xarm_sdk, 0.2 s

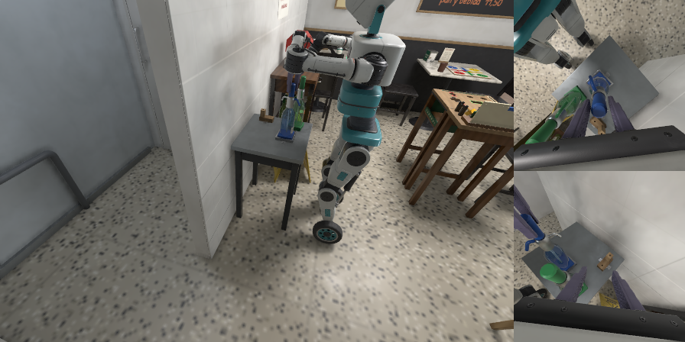R 426 -233 1025, 48 34 -81, 58 -82 0, 60. L 397 1 1018, 0 0 -100, 57 82 0, 42. Base. Camera 214 1318 1496, 21 -74 -64, -95 -30 4
right.set_servo_cartesian([425.5, -232.5, 1025.4, -179.8, -35.8, 35.0])
right.set_gripper_position(400)
left.set_servo_cartesian([397.5, 0.9, 1017.7, 179.9, 0.1, 145.1])
left.set_gripper_position(282)
base.move(0.0, 0.0, 0.0)

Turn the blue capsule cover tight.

right.set_servo_cartesian([425.4, -232.5, 1025.2, -179.8, -35.8, 35.0])
left.set_servo_cartesian([397.5, 0.9, 1018.6, 179.9, 0.1, 173.1])
base.move(-0.2, 0.0, 0.0)
